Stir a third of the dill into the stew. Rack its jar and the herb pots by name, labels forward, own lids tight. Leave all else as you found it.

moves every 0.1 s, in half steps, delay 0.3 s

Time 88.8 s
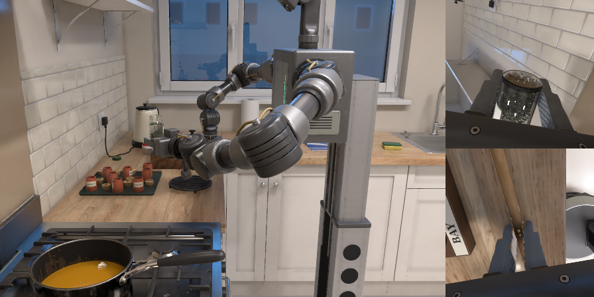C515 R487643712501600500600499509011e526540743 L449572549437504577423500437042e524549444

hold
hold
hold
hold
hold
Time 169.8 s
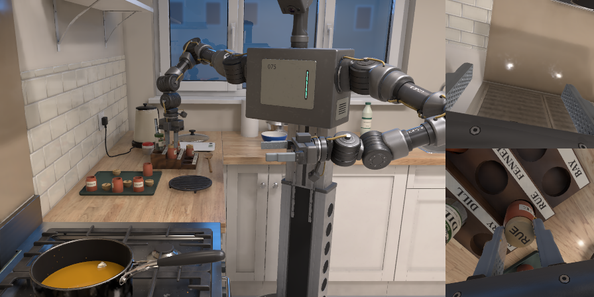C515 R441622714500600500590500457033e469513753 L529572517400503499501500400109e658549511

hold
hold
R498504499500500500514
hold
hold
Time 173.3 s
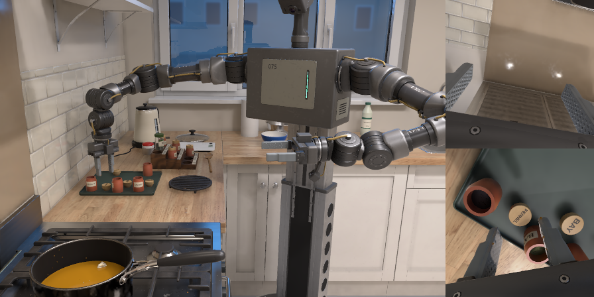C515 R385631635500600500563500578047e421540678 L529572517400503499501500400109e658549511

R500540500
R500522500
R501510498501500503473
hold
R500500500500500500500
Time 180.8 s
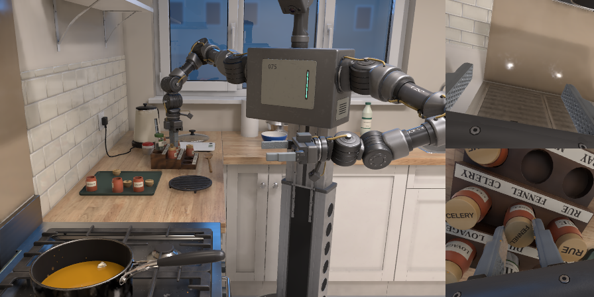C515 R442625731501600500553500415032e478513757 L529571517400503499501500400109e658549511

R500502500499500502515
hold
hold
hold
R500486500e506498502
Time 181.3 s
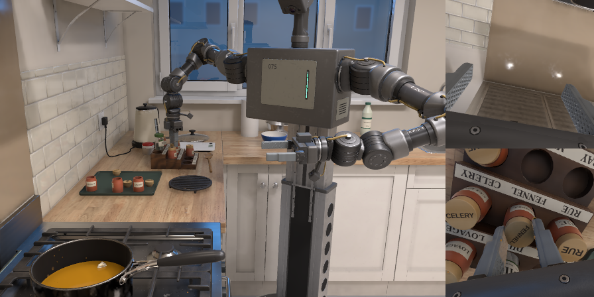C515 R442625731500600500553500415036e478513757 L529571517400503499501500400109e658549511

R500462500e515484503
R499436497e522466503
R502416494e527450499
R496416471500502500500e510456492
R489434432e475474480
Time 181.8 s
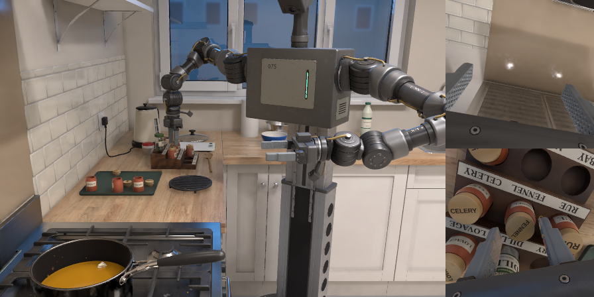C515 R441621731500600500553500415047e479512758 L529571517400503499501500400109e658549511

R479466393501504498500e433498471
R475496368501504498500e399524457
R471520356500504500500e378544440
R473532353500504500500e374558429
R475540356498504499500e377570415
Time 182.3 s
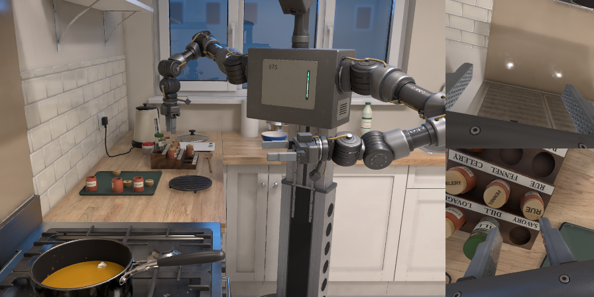C515 R439605716500600500552500414047e477504755 L529571517400503499501500400109e658549511

R477542355498504499500
R475546356500504500500
R475550356499504502500
R475552364499504502500
R477552372500504500500
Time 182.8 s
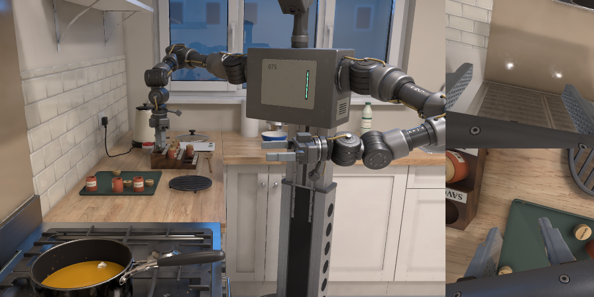C515 R432614681500600500549500413047e448518737 L529571517400503499501500400109e658549510

R482544393500504500500
R488532419
R493518451499502502500
R496508481
hold
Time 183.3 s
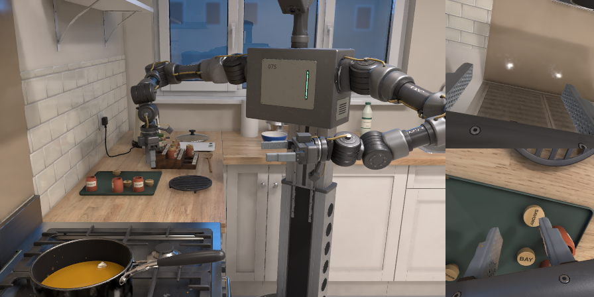C515 R427626651501600500546500411047e429538709 L529572517400503499501500400109e658549511

R501500503
hold
R500502500
R500516500
R502534501
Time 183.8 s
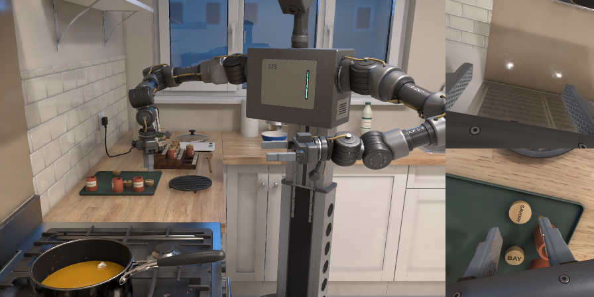C515 R426628647500600500545500411047e427541704 L529571517400503499501500400109e658549511

R501550503
R501558503
R500552500
R501542498
R500524500e498504492
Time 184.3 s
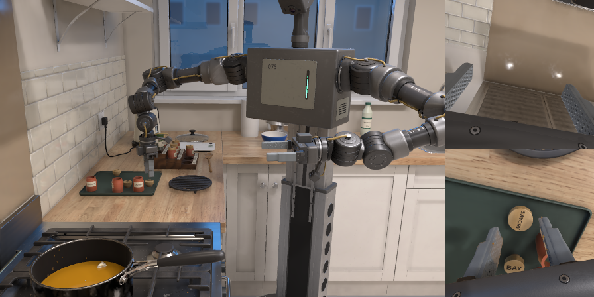C515 R426636647500600500545500411047e427544703 L529571517400503499501500400109e658549511

hold
hold
hold
R500500500500500500473
hold
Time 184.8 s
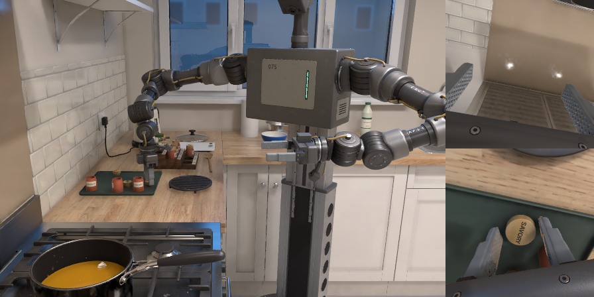C515 R426642647500600500545500411047e427546701 L529572517400503499501500400109e658549511

hold
hold
R500496500
R502476501
R500452500
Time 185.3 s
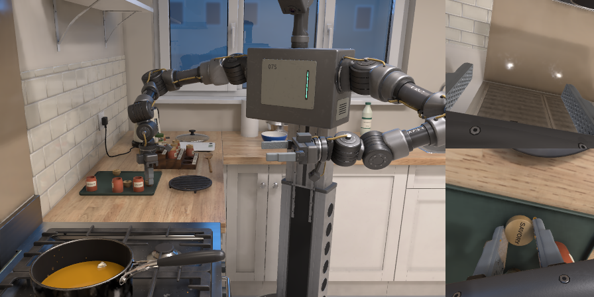C515 R426642647500600500545500411033e427546701 L529571517400503499501500400109e658549511

R497426493
R490414483
R475422459501498498500e486472468
R461442437e479474439
R459474433502498501500e479478432
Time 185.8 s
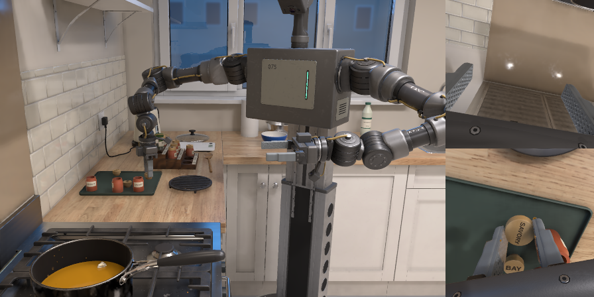C515 R426632646500600500545500411033e427543703 L529571517400503499501500400109e658549511

R467500446502498501500e485488444
R482508470
hold
hold
hold
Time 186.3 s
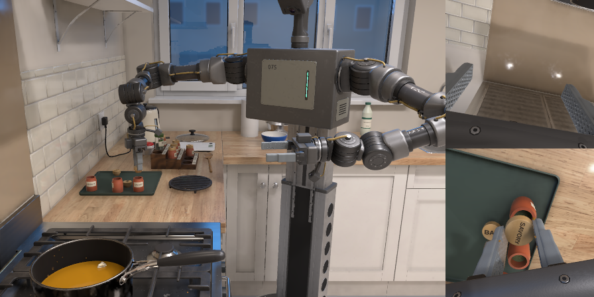C515 R418623633500600501547500411033e423537691 L529572517400503499501500400109e658549511

hold
R501514498
R502526501e499498497
R502532501
R499528502
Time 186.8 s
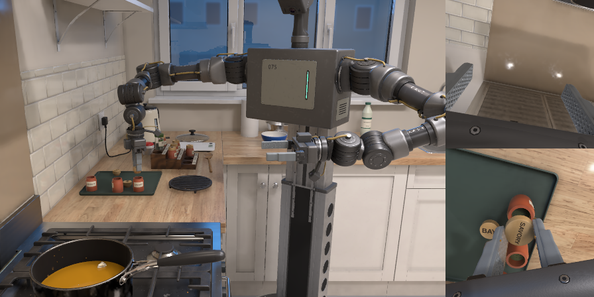C515 R418623633500600500547500412033e423537690 L529571517400503499501500400109e658549511

R500528500
R500530500
R502534501
R502536501
R501538503
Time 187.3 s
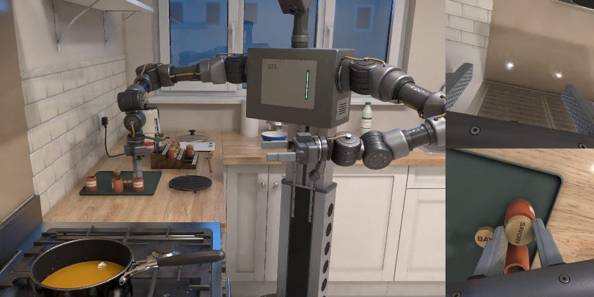C515 R418630633500600500547500412033e423539688 L529571517400503499501500400109e658549511

R499534502499500497500
R499514502
R499494502
R499470502
R502446501
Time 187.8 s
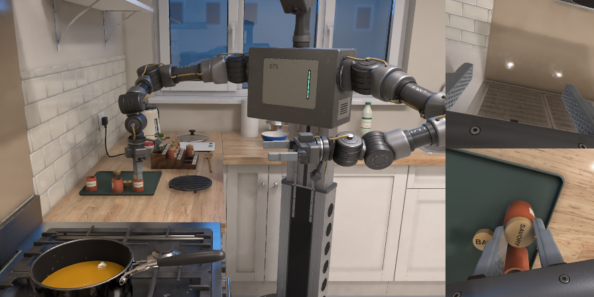C515 R418632633499600500546500411033e423540688 L530572518400503499501500400109e658549511

R504434501e497462505
R504444501e498462503
R500466500
hold
hold
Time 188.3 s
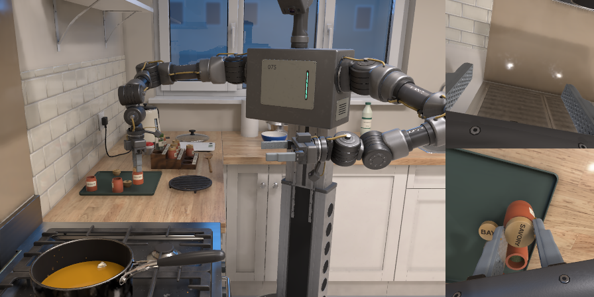C515 R418623633500600500547500411033e423536690 L529572517400503499501500400109e658549510

hold
hold
hold
R504490522500488500500e505486525
R504482551500476500500e511480551
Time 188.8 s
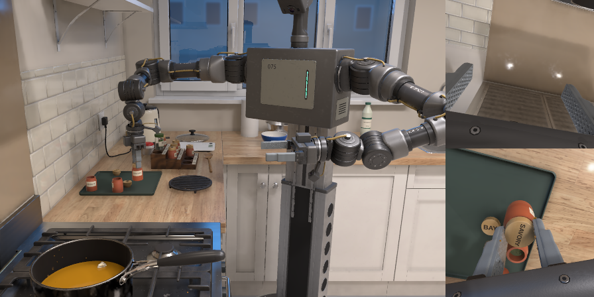C515 R417620633500600500546500411033e422533690 L529572517400503499501500400109e658549511

R505472588499460502500e522478591
R508466618498448503500
R512462637498438503500
R512460644498434503500
R511464646501432503500
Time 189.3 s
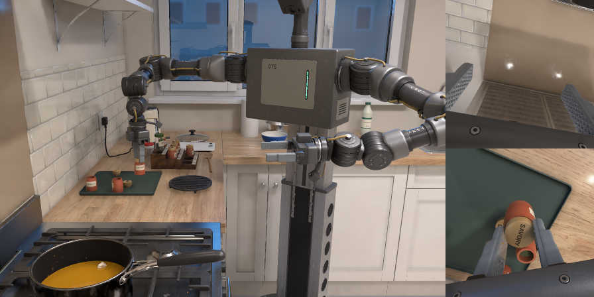C515 R418616644499600499562500422033e424530699 L529572517400503499501500400109e658549511

R510468648502432501500e590490626 Le500500500
R511472649504432501500e596470610
R511476649504434501500e596442593
R511480646504434501500e591418573
R510484636504438498500e578406549
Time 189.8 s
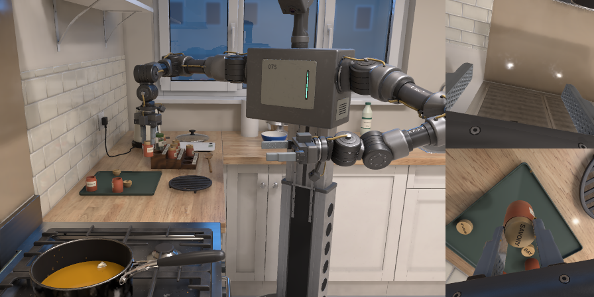C515 R421608679498600497594501466033e443529733 L529571517400503499501500400109e658549511

R507502609504450498500e556422529
R504524576503464499500e531460514
R501544537500480500500e506494502
R500554514500492500500e491512496
R501550503e484518491
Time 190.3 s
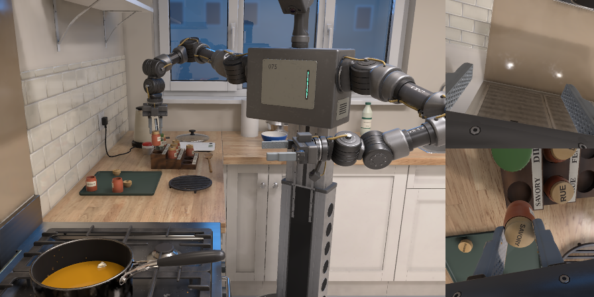C515 R424605711500600500599500514033e463511749 L529571518400503499501500400109e658549511

R500538500
R501530498
R503524499
R501516498
hold
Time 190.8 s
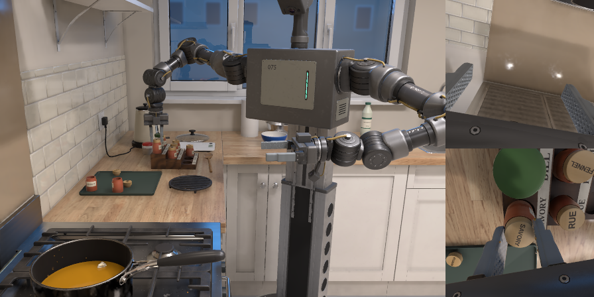C515 R424616714500600500598500520033e462512748 L529572517400503499501500400109e658549511

hold
R500502500500500500514
hold
hold
R498502499
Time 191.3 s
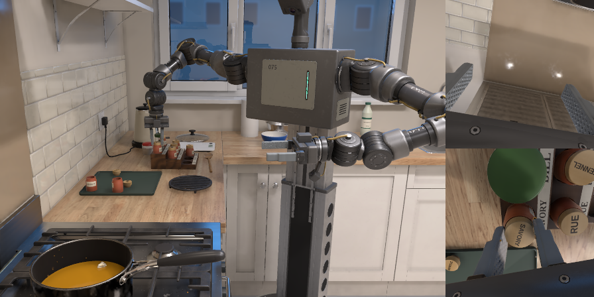C515 R424619714500600500598500520033e461513748 L529571517400503499501500400109e658549510

R500496500
R500478500
R501456496
R495438479
R490438459
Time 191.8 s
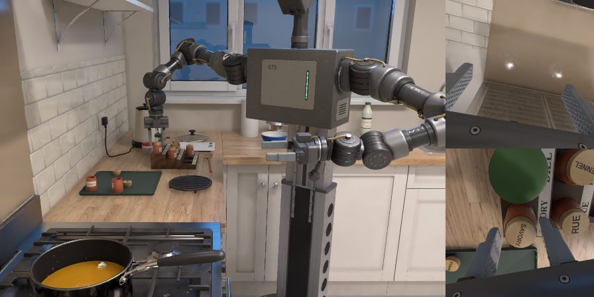C515 R424618714500600500598500520047e461513748 L529571517400503499501500400109e658549510

R477464421
R468498388e424542448
R463524367501498498500e405562427
R461534363
R463538367500498500500
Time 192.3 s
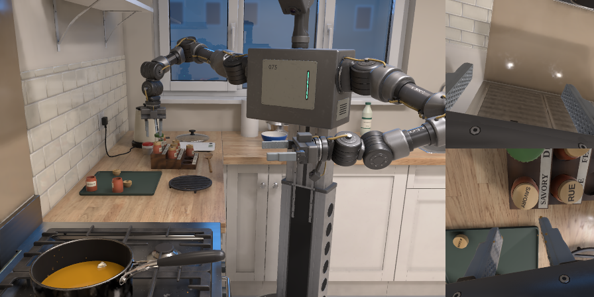C515 R421607704500600500598500520047e460511746 L529571518400503499501500400109e658549510

R465540368499498502500
R466544370
R467548372500498500500
R468550381500498500500
R470548392e461550395
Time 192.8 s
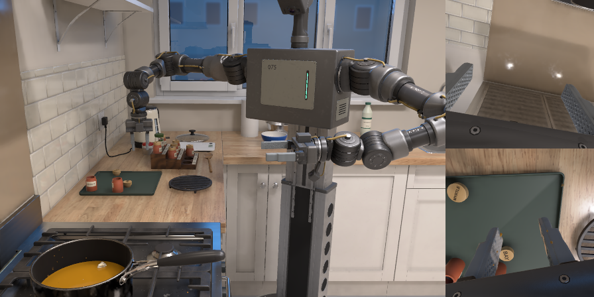C515 R412616672500600500598500522047e438526726 L529571517400503499501500400109e658549510

R479536418e474528419
R485524444e484510445
R494512474
R497504491
hold
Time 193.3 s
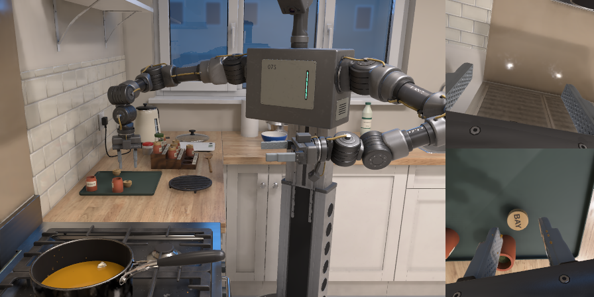C515 R405627646501600500597499523047e426540701 L529572517400503499501500400109e658549511

hold
hold
R502516501500498500500
R502534501
R502552501
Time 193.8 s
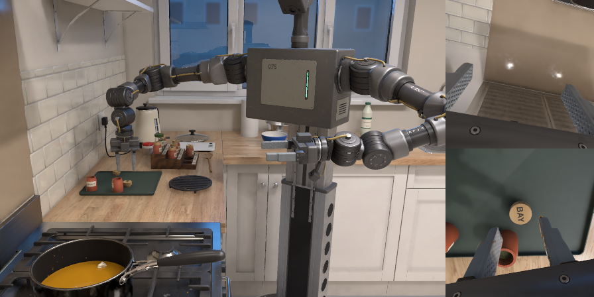C515 R404628644500600500597500523047e425541697 L529571517400503499501500400109e658549511

R499558502
R500552500
R500540500
R500524500
R500510500
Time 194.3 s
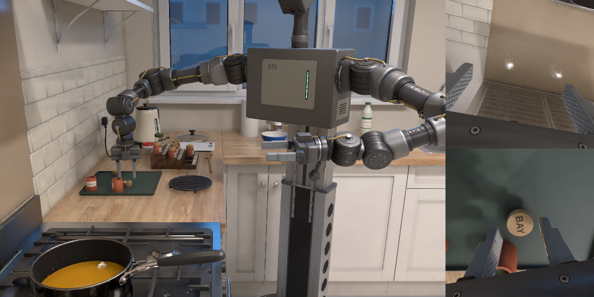C515 R404638644500600500597500524047e425544695 L529571517400503499501500400109e658549511

hold
hold
R500500500500500500473
hold
hold
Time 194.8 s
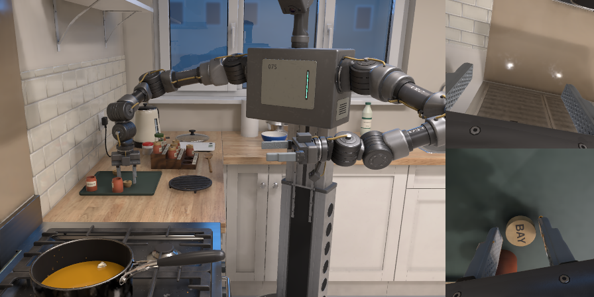C515 R404642644500600500597500524047e425547694 L529571517400503499501500400109e658549511

hold
hold
hold
R500486500
R502464501
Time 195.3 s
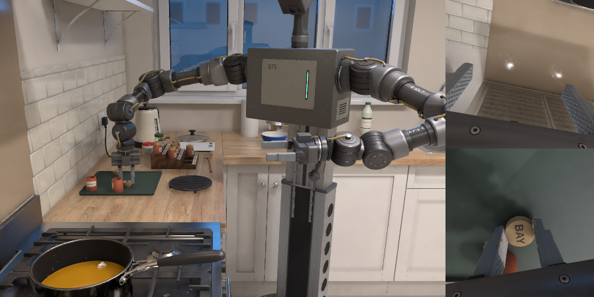C515 R404642644500600500597500524033e425547694 L529571517400503499501500400109e658549511

R499438497
R497418491500498500500
R488416472500490500500e490460483
R477428442500480500500e482456446
R470456428500476500500e481464426
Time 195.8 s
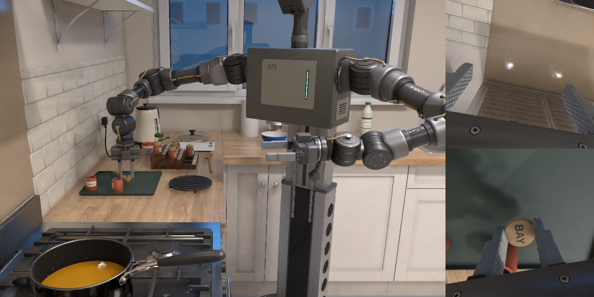C515 R404632643500600500597500524033e425543696 L529571517400503499501500400109e658549511

R472488435500480500500e486480429
R481506457500486500500e490492447
R491508482e495496472
hold
R501500503
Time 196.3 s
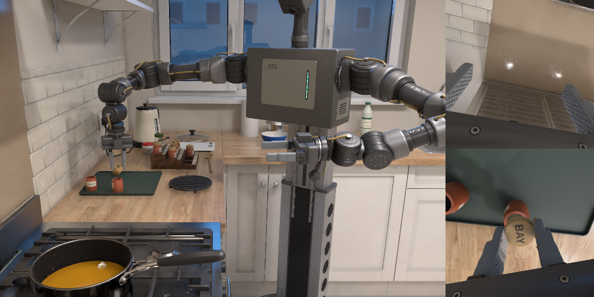C515 R399623631500600500593500538033e422536685 L529572517400503499501500400109e658549511

hold
R500502500
R501514498
R503524499502500501500
R503530502
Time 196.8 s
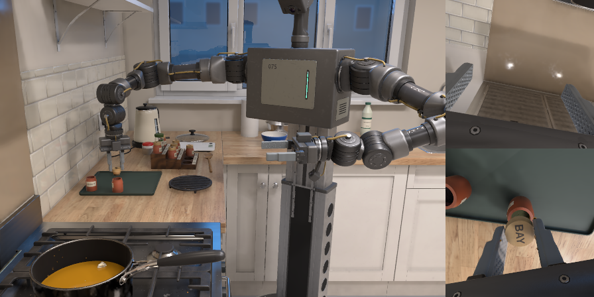C515 R398623630500600499592500539033e421535682 L529571518400503499501500400109e658549511

R501528503
R499528502
R500532500
R500534500
R502536501
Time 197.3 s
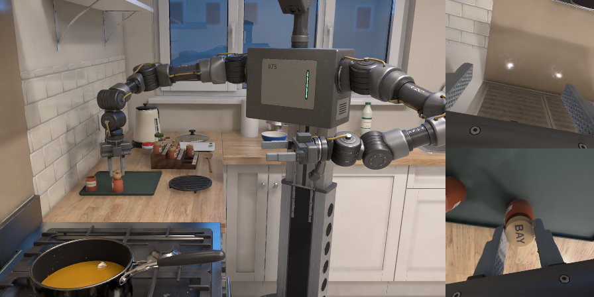C515 R398629630500600500592500539033e421538681 L529571517400503499501500400109e658549511

R500538500
R499534502
R499516502
R499494502
R499470502
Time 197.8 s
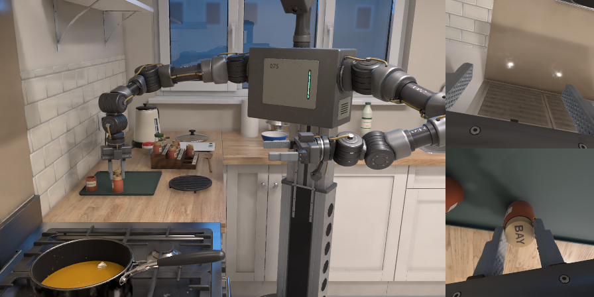C515 R398632629498600500592502539033e422540680 L530571518400503499501500400109e658549511

R500446500e497466505
R504436501e495456504
R504442501e498462506
R502466501e499476504
hold
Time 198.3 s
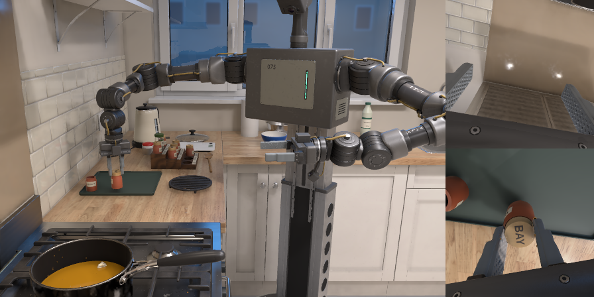C515 R398626629500600500592500539033e421537681 L528571517400503499501500400109e658549510

R497500501
R500500500
hold
hold
hold
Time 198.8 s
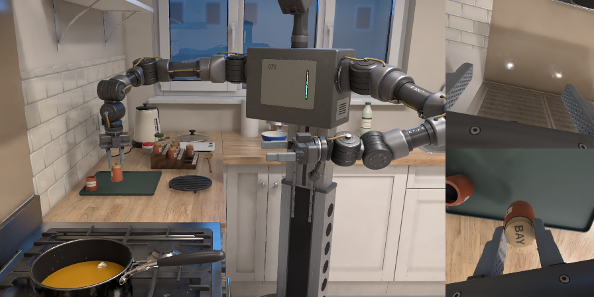C515 R398620630500600500592500539033e421532682 L529571517400503499501500400109e658549511

hold
R512494521500482500500e500486522
R531486543500460500500e504478551
R552474575498430499500
R573466599498408499500
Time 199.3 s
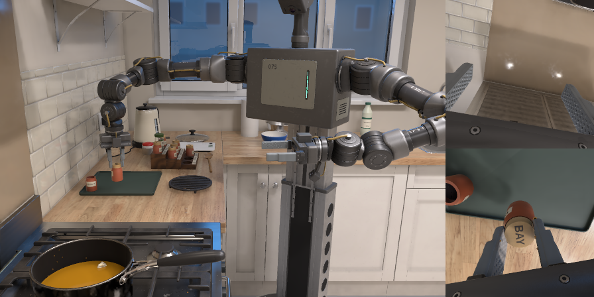C515 R398620630500600500592500540033e421531682 L529572517400503499501500400109e658549511

R583462616500392500500
R583464616499392502500
R564474593500414500500
R544484562500440500500
R531488543502456501500
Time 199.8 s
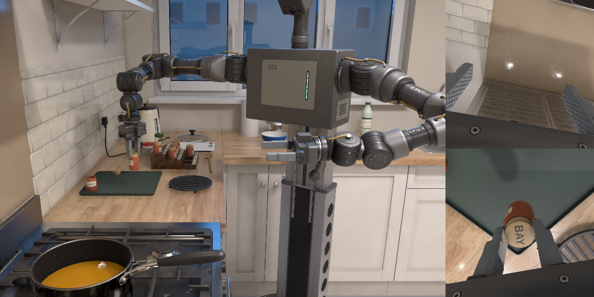C515 R413613650499600499546501589033e426528704 L529571517400503499501500400109e658549510

R528490537502462501500
R527490538500464500500e524492539 Le501500498
R531488543500462500500
R549480570502438501500
R568468598502408501500e577450592
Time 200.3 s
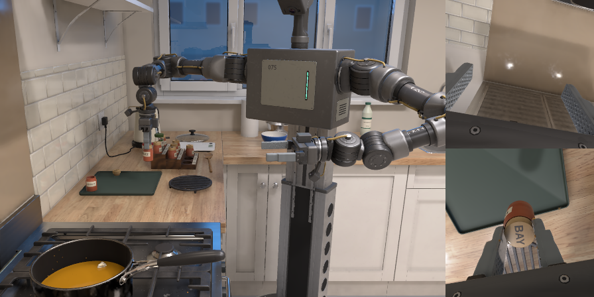C515 R423609664498600499500502600033e435529722 L529572517400503499501500400109e658549510

R580454613503390499500e597414599
R583442619503382499500e618378594
R580462609503380499500e618378572
R576498601503380499500e611410557
R569542594501384498500e595466549
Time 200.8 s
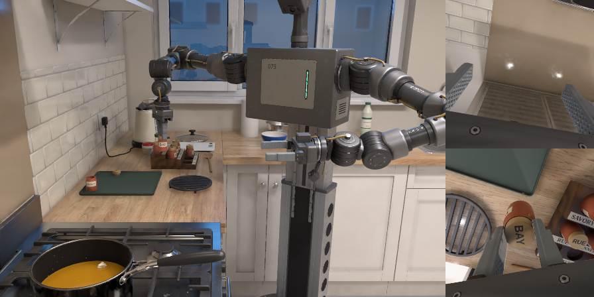C515 R437602685499600499438500579033e449520739 L529571518400503499501500400109e658549511

R561576588501388498500e579512547
R551588574501404498500e556538539
R537584555501428498500
R523572533501456498500
R511566515501480498500
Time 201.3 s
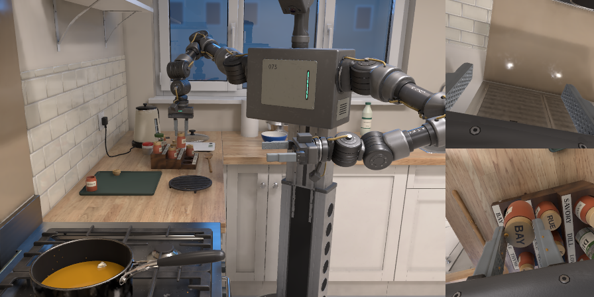C515 R455608708499600500400499494033e474504754 L529572517400503499501500400109e658549511

R503556502
R501548498500498500500
R500538500
R501532503e493524500
R500520500e497520501
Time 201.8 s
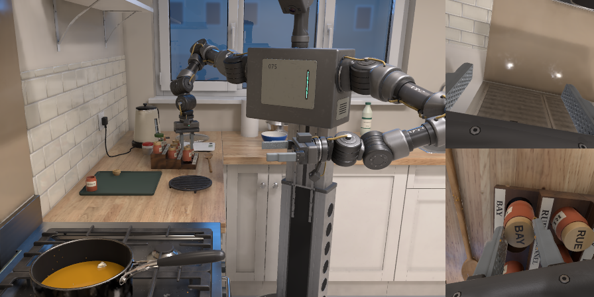C515 R459625714500600500405500468033e476514757 L529572517400503499501500400109e658549511

R500508500e498512499
hold
hold
hold
R500500500500500500514
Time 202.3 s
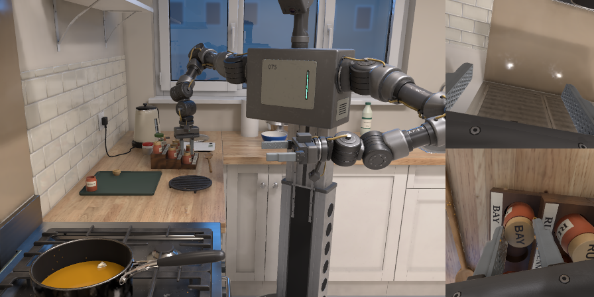C515 R459631714500600500405500468033e474519757 L529572517400503499501500400109e658549511

hold
hold
hold
R500494500
R500474500
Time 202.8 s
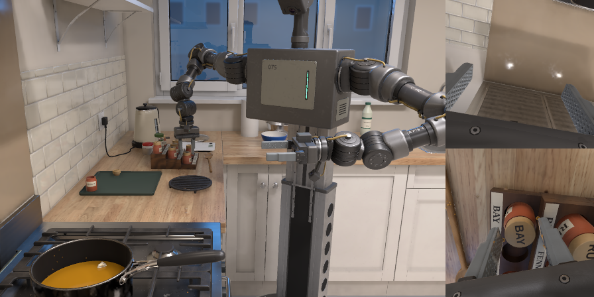C515 R459631714500600500405500468047e474519757 L529571517400503499501500400109e658549511

R495450497500504500500
R478432482500522500500
R455432464500544500500
R420450440500576500500e435490464
R391474422500602500500e406520447
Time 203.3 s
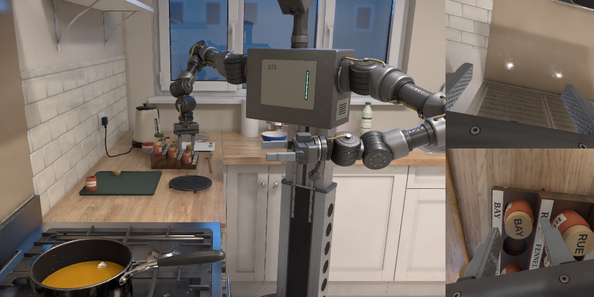C515 R458624714500600500405500470047e476516757 L529571518400503499501500400109e658549511

R371492416500616500500e395538437
R366504419500618500500e400548431
R363514427500620500500
R362522436502620501500
R359530446502620501500
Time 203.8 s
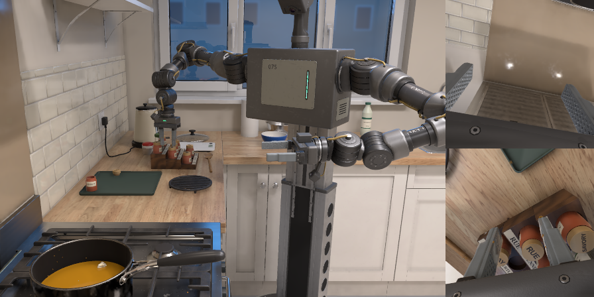C515 R432616696501600500413501550047e455518744 L529572517400503499501500400109e658549511

R359536454501618503500
R364538464501612503500
R374536471502602501500
R403528482502578501500
R435520489501554503500
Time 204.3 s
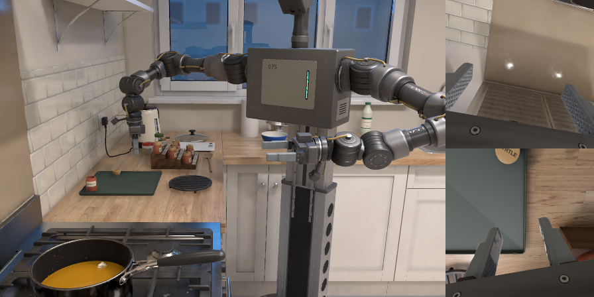C515 R402622684501600500485501599047e439527728 L529572517400503499501500400109e658549511

R465510498502528504500
hold
hold
hold
R500504500500500500500
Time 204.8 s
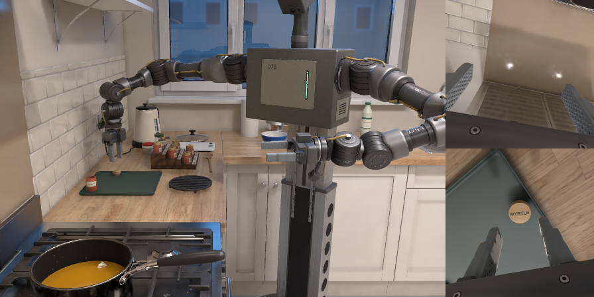C515 R384628680501600500535500594047e430535712 L529572517400503499501500400109e658549511

R500518500
R500534500
R502550501
R500558500
R500552500
